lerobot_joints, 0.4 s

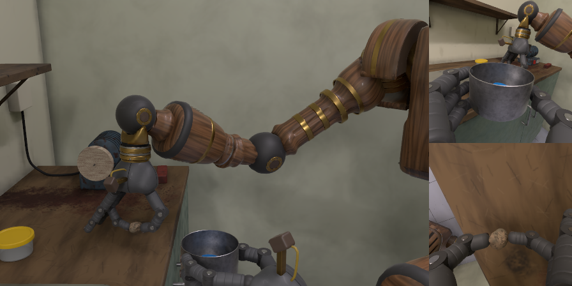R joints 45 28 70 -154 111 -128, 655 -457 817, 12 5 -99, 50 -86 1, 22, tips 0 -22 128, 23 91 139, 0 17 131, -23 92 138. L joints 50 -17 37 82 -73 -3, 699 -182 887, 7 -100 3, -100 -7 0, 78, tips 0 47 145, 23 -47 146, 0 -48 146, -23 -39 146. Torso joints 607. Camera 1079 216 1228, -67 -69 -28, -72 69 -1
{"right_j1.pos": 45.3, "right_j2.pos": 27.6, "right_j3.pos": 70.3, "right_j4.pos": -154.0, "right_j5.pos": 111.2, "right_j6.pos": -128.4, "right_grip.pos": 17, "right_thumb_x.pos": 0.0, "right_thumb_y.pos": -22.3, "right_thumb_z.pos": 128.3, "right_index_x.pos": 23.0, "right_index_y.pos": 90.6, "right_index_z.pos": 139.0, "right_middle_x.pos": 0.0, "right_middle_y.pos": 17.2, "right_middle_z.pos": 130.5, "right_ring_x.pos": -23.0, "right_ring_y.pos": 92.2, "right_ring_z.pos": 137.9, "left_j1.pos": 50.0, "left_j2.pos": -16.6, "left_j3.pos": 36.8, "left_j4.pos": 82.0, "left_j5.pos": -72.9, "left_j6.pos": -2.8, "left_grip.pos": 62, "left_thumb_x.pos": 0.0, "left_thumb_y.pos": 47.5, "left_thumb_z.pos": 144.7, "left_index_x.pos": 23.0, "left_index_y.pos": -47.2, "left_index_z.pos": 146.4, "left_middle_x.pos": 0.0, "left_middle_y.pos": -48.0, "left_middle_z.pos": 146.5, "left_ring_x.pos": -23.0, "left_ring_y.pos": -38.8, "left_ring_z.pos": 146.4, "t1.pos": 607.0}

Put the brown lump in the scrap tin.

{"right_j1.pos": 45.1, "right_j2.pos": 25.3, "right_j3.pos": 84.2, "right_j4.pos": -145.6, "right_j5.pos": 112.8, "right_j6.pos": -117.4, "right_grip.pos": 6, "right_thumb_x.pos": 0.0, "right_thumb_y.pos": -18.9, "right_thumb_z.pos": 127.0, "right_index_x.pos": 23.0, "right_index_y.pos": 91.3, "right_index_z.pos": 138.7, "right_middle_x.pos": 0.0, "right_middle_y.pos": 11.9, "right_middle_z.pos": 128.1, "right_ring_x.pos": -23.0, "right_ring_y.pos": 92.1, "right_ring_z.pos": 138.0, "left_j1.pos": 50.0, "left_j2.pos": -16.6, "left_j3.pos": 36.8, "left_j4.pos": 82.0, "left_j5.pos": -72.9, "left_j6.pos": -2.8, "left_grip.pos": 49, "left_thumb_x.pos": 0.0, "left_thumb_y.pos": 35.8, "left_thumb_z.pos": 144.0, "left_index_x.pos": 23.0, "left_index_y.pos": -37.7, "left_index_z.pos": 146.4, "left_middle_x.pos": 0.0, "left_middle_y.pos": -38.4, "left_middle_z.pos": 146.5, "left_ring_x.pos": -23.0, "left_ring_y.pos": -39.0, "left_ring_z.pos": 146.5, "t1.pos": 607.1}
